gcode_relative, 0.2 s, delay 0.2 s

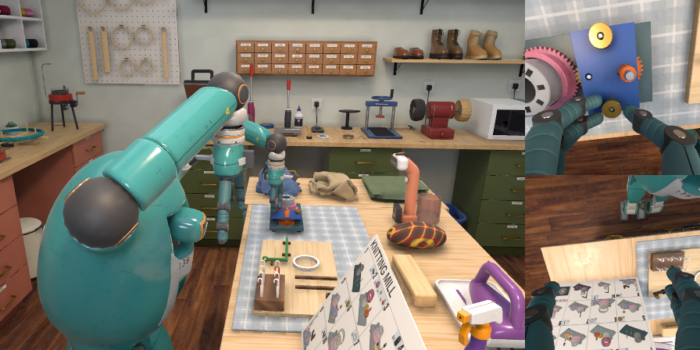R 307 -257 1218, 0 0 -100, 0 100 0, 126, tips 0 -75 146, 12 74 147, -12 74 147. L 353 437 965, 0 0 -100, -13 -99 0, 24, tips 0 22 146, 12 -21 146, -12 -18 145. Base. Camera 435 -989 1540, -9 95 -30, 100 9 1

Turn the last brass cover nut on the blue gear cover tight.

T2 G91 G1 X0.4 Y0.8 Z0.5 A0.0 B0.0 C24.0 S26.3
T2 M100 (thumb) 0.0 0.9 0.1
T2 M100 (index) 0.0 -1.0 0.1
